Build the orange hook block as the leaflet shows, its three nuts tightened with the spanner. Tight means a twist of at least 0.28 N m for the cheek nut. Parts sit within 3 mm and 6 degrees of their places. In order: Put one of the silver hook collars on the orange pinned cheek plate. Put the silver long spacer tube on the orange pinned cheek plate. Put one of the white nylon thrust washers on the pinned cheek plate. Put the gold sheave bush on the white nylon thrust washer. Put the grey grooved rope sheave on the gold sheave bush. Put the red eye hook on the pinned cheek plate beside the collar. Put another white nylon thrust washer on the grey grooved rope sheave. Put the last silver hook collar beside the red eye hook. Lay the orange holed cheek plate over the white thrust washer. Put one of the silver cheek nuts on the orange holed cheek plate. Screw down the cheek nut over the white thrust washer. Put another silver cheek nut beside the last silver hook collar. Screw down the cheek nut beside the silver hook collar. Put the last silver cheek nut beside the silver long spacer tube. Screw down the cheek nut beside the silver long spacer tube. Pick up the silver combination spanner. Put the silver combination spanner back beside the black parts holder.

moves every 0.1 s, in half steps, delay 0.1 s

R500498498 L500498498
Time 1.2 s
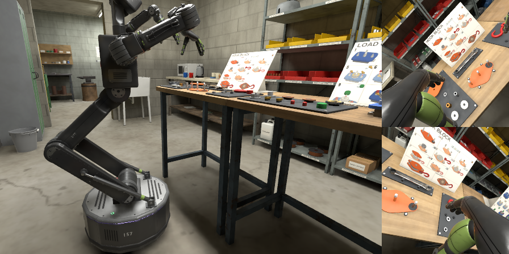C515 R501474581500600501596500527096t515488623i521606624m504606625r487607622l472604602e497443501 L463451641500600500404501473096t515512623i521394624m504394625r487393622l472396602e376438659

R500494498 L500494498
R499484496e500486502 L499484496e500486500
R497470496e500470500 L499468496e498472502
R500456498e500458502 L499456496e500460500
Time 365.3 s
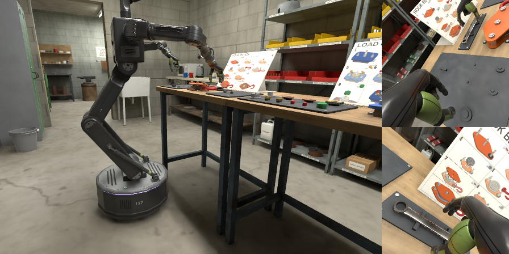C515 R546516637501600500585499553071t515504624i524589625m506591625r490540566l479539560e503454550 L465499703500600500400500504015t515474625i515433625m507456574r490459566l479461560e373451738

Rt500514500i500488500m500488500
Rt500512500i500489500m500488500
Rt500502500i500499500m500498500
Rt500506499i499496499m500496499r500501498l500500498
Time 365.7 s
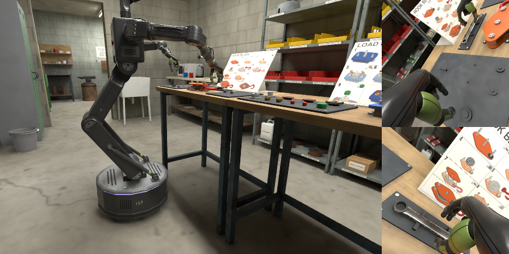C515 R546516637501600500585499553041t515519624i524575625m506576625r490540566l479539560e503454550 L465499703500600500400500504015t515474625i515433625m507456574r490459566l479461560e373451738

Rt500499500i500499500m500499500r500501500l501500500
Rt500505499i500495499m500495499r500500499l500500499
Rt500501500i500498500m500497500r500500501l500500501
Rt500504500
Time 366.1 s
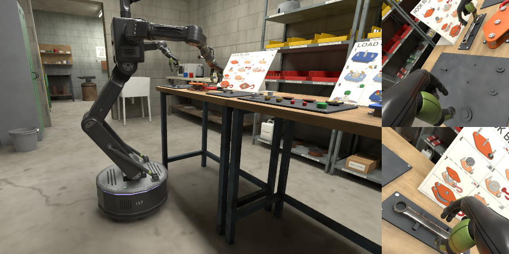C515 R546516637501600500585499553037t515521624i524572625m506573625r490540565l479539559e503454550 L465499703500600500400500504015t515474625i515433625m507456574r490459566l479461560e373451738

Rt500498501i500502501m500501501r500500501
R501508496498498502500t500504500i500498500m500498500r499500500l501500499
R505520495t500499500i500500501m500500501r500500501l501500500
R506530497500496500500t500499500m500499500
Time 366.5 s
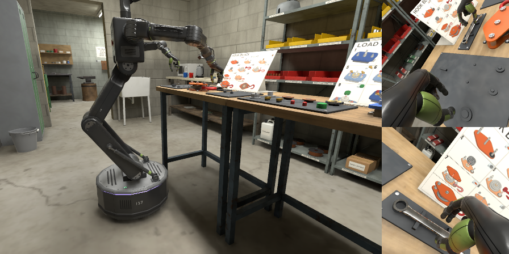C515 R546518637500600500585500553034t515523624i523572625m506572625r490540566l479539559e503455551 L465499703500600500400500504015t515474625i515433625m507456574r490459566l479461560e373451738

R504532497i500501500m500501500
R499526496
R499514496500500500500
hold
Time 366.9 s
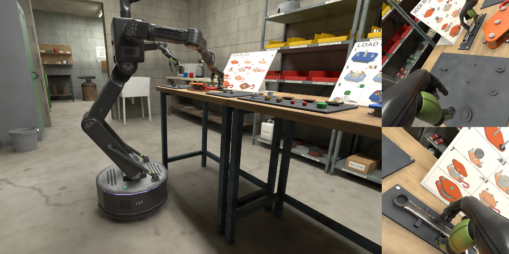C515 R547524637500600500584500555036t515521624i523572625m506572625r490540566l479539560e503458551 L465499703500600500400500504015t515474625i515433625m507456574r490459566l479461560e373451738

hold
Rt500505500i500495500m500495500
hold
Rt500505500i500495500m500495500
Rt500504500i500495500m500495500
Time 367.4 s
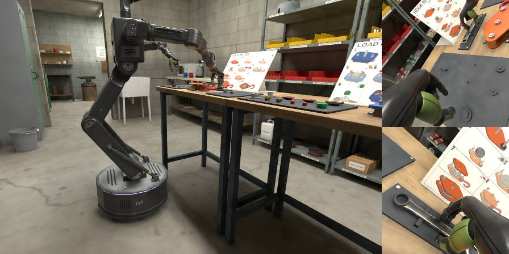C515 R547524637500600500584500555029t515525624i523569625m506569625r490540567l479539560e503459552 L465499703500600500400500504015t515474625i515433625m507456574r490459566l479461560e373451738

Rt500504500i500495500m500495500
Rt500504500i500495500m500495500
Rt500504500i500495500m500495500
Rt500504500i500499500m500495500
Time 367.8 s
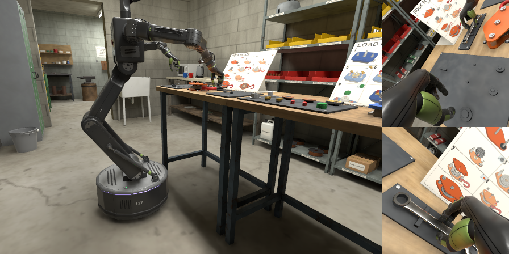C515 R547524637500600500584500555019t515529624i524563626m506564625r490540567l479539560e503459552 L465499703500600500400500504015t515474625i515433625m507456574r490459566l479461560e373451738

Rt500503499i500498499m500499499r500500499
Rt501508498i499496499m500497498r500500498l500500498
Rt501513496i499493498m500495497r500500497l500500497
Rt501514496m500494497r500500497
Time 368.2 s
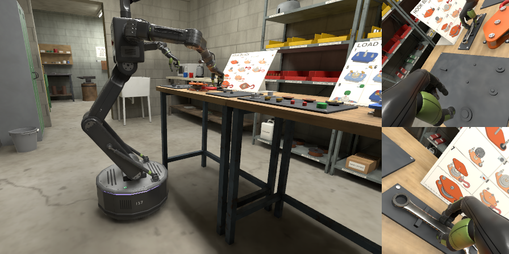C515 R547524637500600500584500555017t515530624i524562625m506562625r490540566l479539559e503459552 L465499703500600500400500504015t515474625i515433625m507456574r490459566l479461560e373451738

Rt501514496i499492498m499492498r500500497l501500497
Rr500500497
Rr500500497l501501498
Rm500493497r500500497l500500498
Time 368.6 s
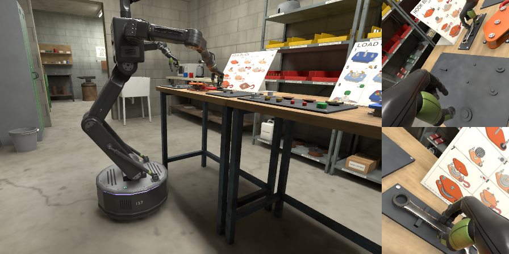C515 R547524637500600500584500555015t515531624i524561626m506561626r490540562l479539556e503459552 L465499703500600500400500504015t515474625i515433625m507456574r490459566l479461560e373451738

hold
R498496498r500501497l500500498
R498486498
R498468498
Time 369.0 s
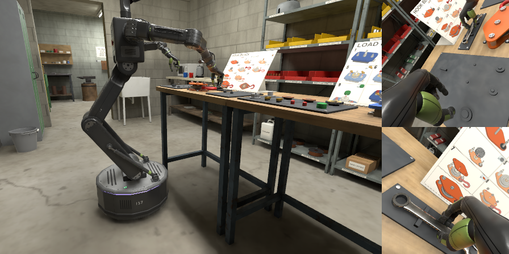C515 R547524637500600499584500555015t515531624i524561626m506561626r491541558l479539553e503459552 L465499703500600500400500504015t515474625i515433625m507456574r490459566l479461560e373451738

R492438497500494500500r499501498l500501499
R478416499500486500500
R452426501500476500500e501458478
R429452500500468500500r500501499l500501499
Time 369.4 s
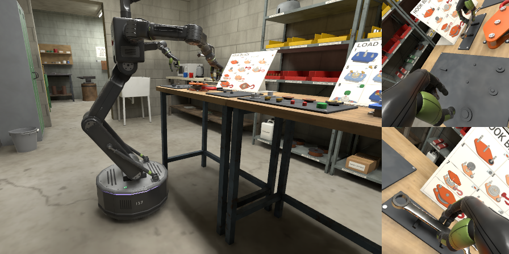C515 R544511637500600500580500560015t515531624i524561626m506561626r490542556l479541552e503454549 L465499703500600500400500504015t515474625i515433625m507456574r490459566l479461560e373451738

R421478500500464500500
R423490501502464502500
R430496502502464502500
R432496502500464500500
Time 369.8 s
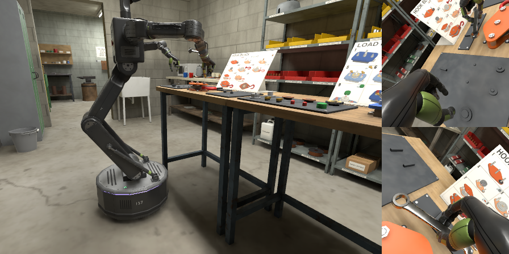C515 R528507637500600500561500579015t515531624i524561626m506561626r490542556l478541551e502450543 L465499703500600500400500504015t515474625i515433625m507456574r490459566l479461560e373451738

R436496501500464500500
R436496501500464502500
R437498499500464502500e499492490
R437498499500464500500
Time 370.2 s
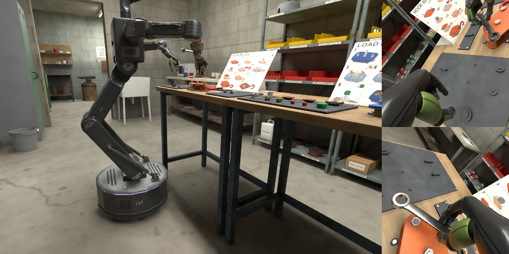C515 R514507638500600500538500593015t515531624i524561626m506561626r490542556l478541551e502450540 L465499703500600500400500504015t515474625i515433625m507456574r490459566l479461560e373451738

R437496501502466500500
R437496501500466502500
R437496501500464502500
R436496501500464500500
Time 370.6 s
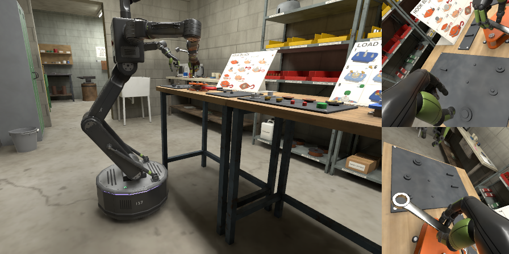C515 R501507639500600500513500599015t515531624i524561626m506561626r490542556l478541551e501449539 L465499703500600500400500504015t515474625i515433625m507456574r490459566l479461560e373452738

R432496502502464500500
R429498500500464500500
R425498501500464502500
R421498501500466502500e505500519
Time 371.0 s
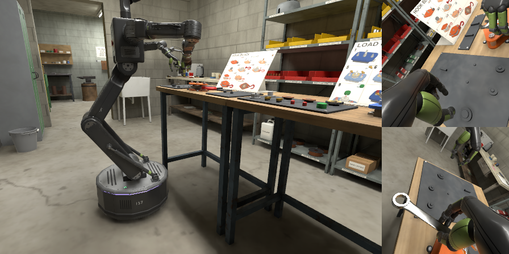C515 R486507639500600500485500599015t515531624i524561626m506561626r490542556l478541551e502450541 L465499703500600500400500504015t515474625i515433625m507456574r490459566l479461560e373452738

R421502501502470500500e504500528
R427508501502474500500
R447520500500482502500
R473524498
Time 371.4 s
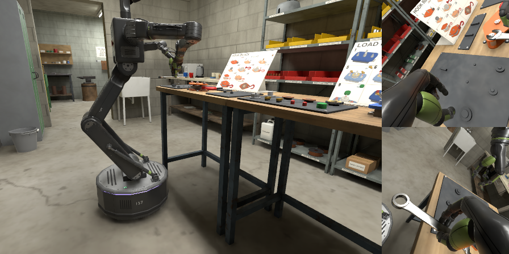C515 R470509640500600500465500594015t515531624i524561626m506561626r490542556l478541551e503451546 L465499703500600500400500504015t515474625i515433625m507456574r490459566l479461560e373452738

R492518497500498500500
hold
hold
hold
R502498488500498500500
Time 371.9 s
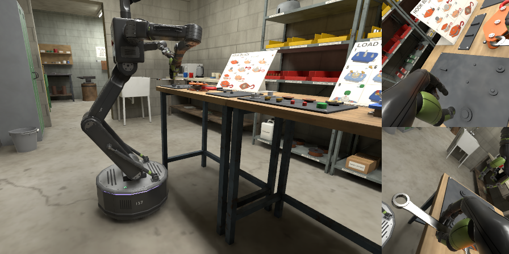C515 R469512640500600500463500593015t515531624i524561626m506561626r490542556l478541551e503454547 L465499703500600500400500504015t515474625i515433625m507456574r490459566l479461560e373452738

R505500477500496500500
R506502473500494500500
R506502473500494500500
R508506473
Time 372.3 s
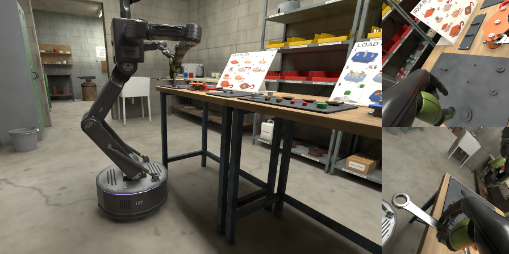C515 R470513637500600500460500592015t515531624i524561626m506561626r490542556l478541551e502454544 L465499703500600500400500504015t515474625i515433625m507456574r490459566l479461560e373452738

R509508476
R514510486
R519512495
R520508499
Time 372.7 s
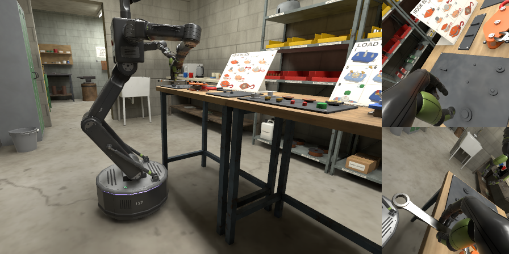C515 R472515633500600500459500591015t515531624i524561626m506561626r490542556l478541551e501455539 L465499703500600500400500504015t515474625i515433625m507456574r490459566l479461560e373452738

R520500501
R516496502
R512496500
hold
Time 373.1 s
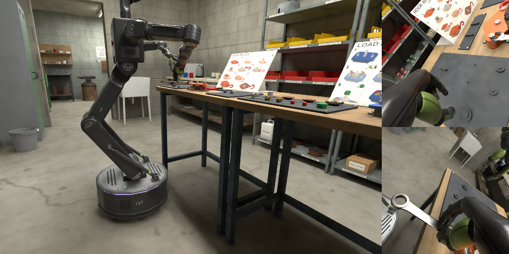C515 R477516633500600500459500591015t515531624i524561626m506561626r490542556l478541551e501456539 L465499703500600500400500504015t515474625i515433625m507456574r490459566l479461560e373452738

R502498498
hold
hold
R506496499
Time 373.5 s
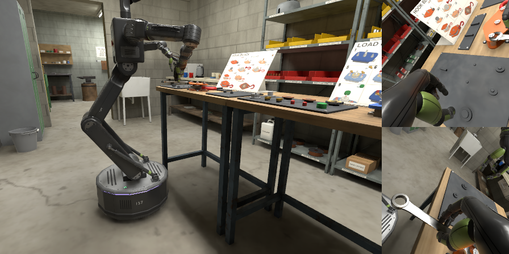C515 R478516633500600500459500591015t515531624i524561626m506561626r490542556l478541551e501456539 L465499703500600500400500504015t515474625i515433625m507456574r490459566l479461560e373452738

R512496502500502498500e501494506
R507496509502512500500e501492510
R498498516502522500500
R493498519500526500500
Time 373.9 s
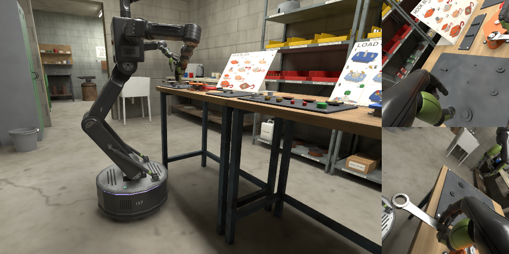C515 R479516635500600500464500593015t515531624i524561626m506561626r490542556l478541551e501455539 L465499703500600500400500504015t515474625i515433625m507456574r490459566l479461560e373451738

R493494523500528500500
R495496523500528500500
R497496521502526500500
R498496512502516500500
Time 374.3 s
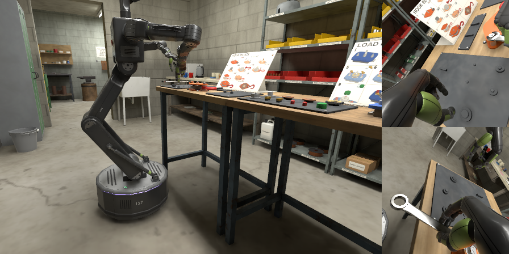C515 R478516640500600500484500599015t515531624i524560626m506561625r490542556l478541551e502455543 L465499703500600500400500504015t515474625i515433625m507456574r490459566l479461560e373451738

hold
hold
hold
R499498506500508500500
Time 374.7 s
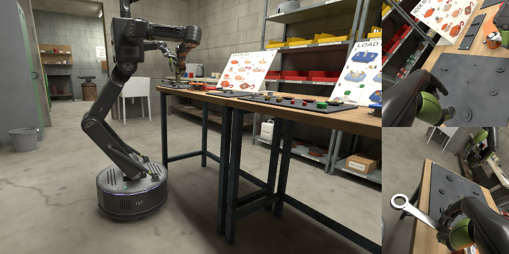C515 R478516641500600500489500599015t515530625i524560626m506561625r490542556l478541551e502456544 L465499703500600500400500504015t515474625i515433625m507456574r490459566l479461560e373451738

R500498512500516500500
R500496516500520500500e503502520
R500496516500518500500
R499496510500510498500
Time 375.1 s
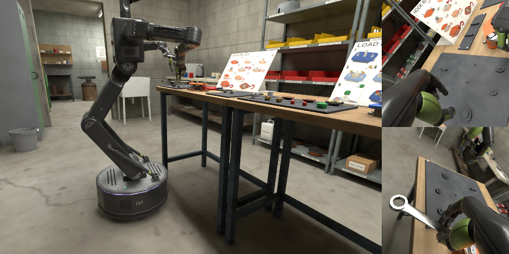C515 R478516643500600500500500600015t515530625i524560625m506561625r490542556l478541551e502457547 L465499703500600500400500504015t515474625i515433625m507456574r490459566l479461560e373451738

R501496504500504498500
R500496500
R500496500502500500500
hold
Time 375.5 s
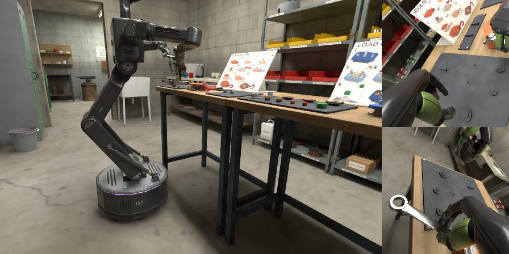C515 R478516644500600500504500600015t515530625i523559625m506560625r490542556l478541551e503457549 L465499703500600500400500504015t515474625i515433625m507456574r490459566l479461560e373451738

R500498498
R499498494500494500500
R499496490500488500500
Rt503516495i499495498r500501500
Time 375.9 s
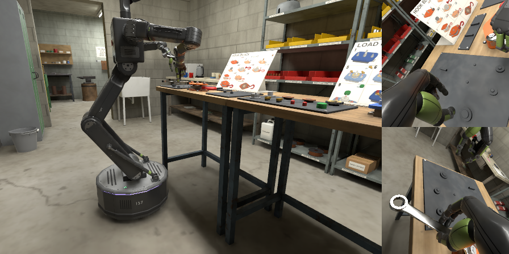C515 R478516644500600500501500600015t515530625i523560625m506560625r490542556l478541551e503457548 L465499703500600500400500504015t515474625i515433625m507456574r490459566l479461560e373451738

hold
hold
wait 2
R497500494
hold
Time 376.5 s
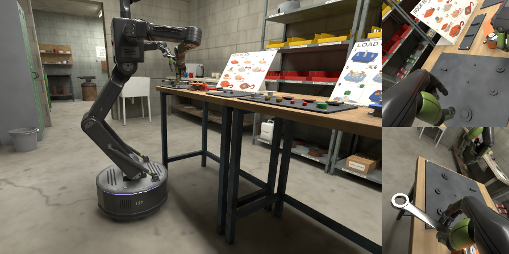C515 R478516643500600500498500600015t516531624i523561625m506561625r490543556l478541551e502456547 L465499703500600500400500504015t515474625i515433625m507456574r490459566l479461560e373451738

hold
hold
R498496498
R492496499
R488496500
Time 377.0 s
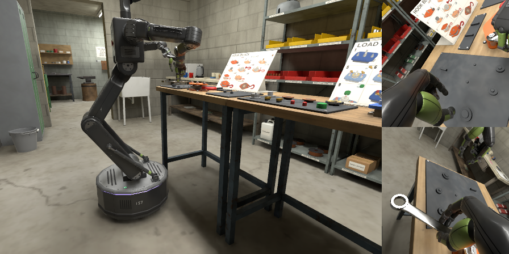C515 R478516643500600500498500600015t515531624i523561625m506561625r490543556l478541551e502457547 L465499703500600500400500504015t515474625i515433625m507456574r490459566l479461560e373451738

R488498500
R488498500
R488498500
R488496500
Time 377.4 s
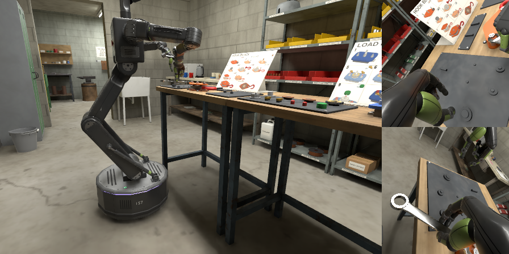C515 R475516644500600500498500600015t515531624i523561625m506561625r490543556l478541551e503457548 L465499703500600500400500504015t515474625i515433625m507456574r490459566l479461560e373451738

R486496502
R486496502
R490496499
Rt500514496
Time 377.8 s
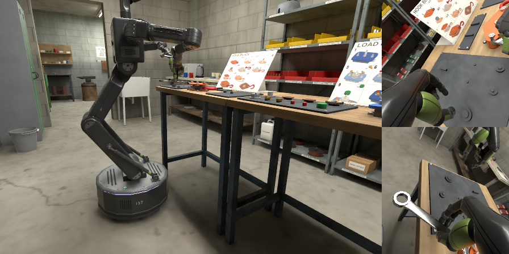C515 R473516644500600500498500600015t516531624i523561625m506561625r490543556l478541551e503458550 L465499703500600500400500504015t515474625i515433625m507456574r490459566l479461560e373451738

hold
hold
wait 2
R500498500
hold
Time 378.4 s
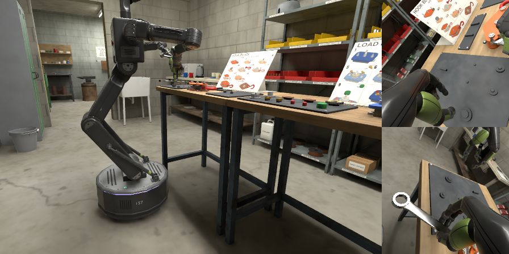C515 R473516644500600500498500600015t515531624i523561625m506561625r490543556l478541551e503458550 L465499703500600500400500504015t515474625i515433625m507456574r490459566l479461560e373451738

hold
hold
R492494499
R486492500
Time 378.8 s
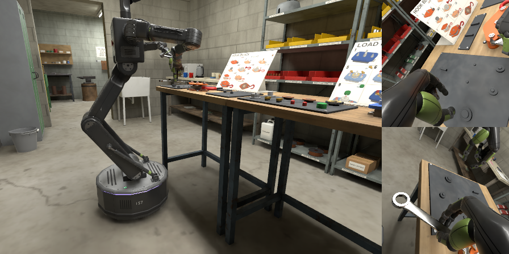C515 R473516645500600500498500600015t515531624i523561625m506561625r490543556l478541551e503458550 L465499703500600500400500504015t515474625i515433625m507456574r490459566l479461560e373451738

R482486501t501510497i499494498m500495498
R480480501t500504499m500498499
R484474500t499493504i501501502m500502503r500497510l501498509
R492482499t499493503i501503502m500503502l501498508
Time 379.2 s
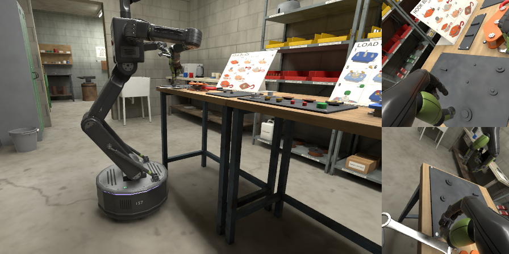C515 R469514645500600500498500600000t516544621i522555623m506554623r490543556l478541551e503458552 L465499703500600500400500504015t515474625i515433625m507456574r490459566l479461560e373451738

Rt499493503m500503502l500498507
Rt500498501i501500500m500500501r500500502l500500502
Ri500499500r500500501l500500501
Ri500499500m500499500
